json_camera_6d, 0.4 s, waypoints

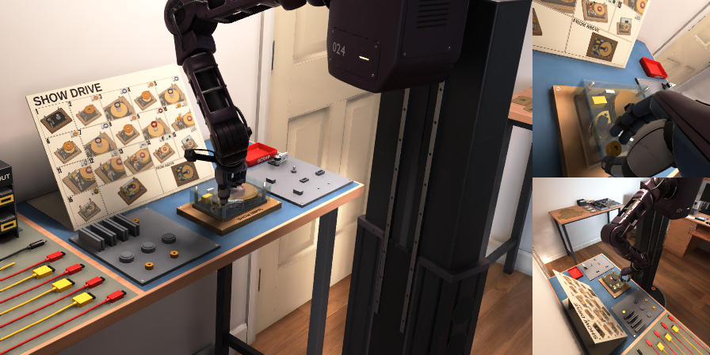R -92 41 1535, -6 91 42, 2 -42 91, 20, tips 13 23 104, 20 56 105, 6 56 105, -8 34 55, -18 33 50. Base. Camera 754, 6 -91 -41
{"arm": {"position": [-0.092, 0.041, 1.535], "rotation": [-0.998, -0.063, -0.006, 0.021, -0.415, 0.909], "gripper": 0.020, "thumb": [0.013, 0.023, 0.104], "index": [0.020, 0.056, 0.105], "middle": [0.006, 0.056, 0.105], "ring": [-0.008, 0.034, 0.055], "little": [-0.018, 0.033, 0.050]}, "base": [0.000, 0.000, 0.000]}

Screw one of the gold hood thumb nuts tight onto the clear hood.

{"arm": {"position": [-0.091, 0.041, 1.535], "rotation": [-0.998, -0.064, -0.003, 0.024, -0.416, 0.909], "gripper": 0.011, "thumb": [0.013, 0.028, 0.104], "index": [0.020, 0.051, 0.105], "middle": [0.006, 0.051, 0.105], "ring": [-0.008, 0.033, 0.055], "little": [-0.018, 0.033, 0.050]}, "base": [0.000, 0.000, 0.000]}
